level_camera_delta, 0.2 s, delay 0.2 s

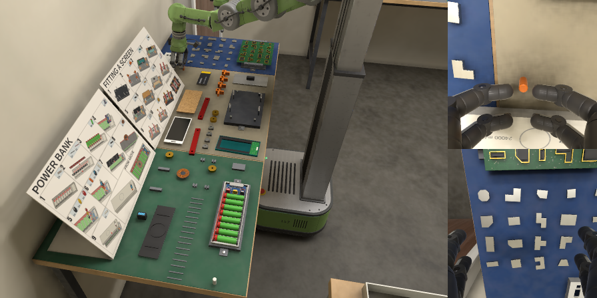R -5 761 1689, 0 100 0, -17 0 -99, 126, tips 18 -74 147, 18 74 147, -18 74 147, -18 -74 147. L -199 878 1475, -6 100 1, -17 0 -99, 19, tips 19 17 130, 18 -17 131, -18 -18 130, -18 17 131. Base. Camera 899, 1 69 72, 100 -1 0

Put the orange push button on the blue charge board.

R500500500 L499503500500500500496t500497500i500503500m500503500r500497500 B500500500
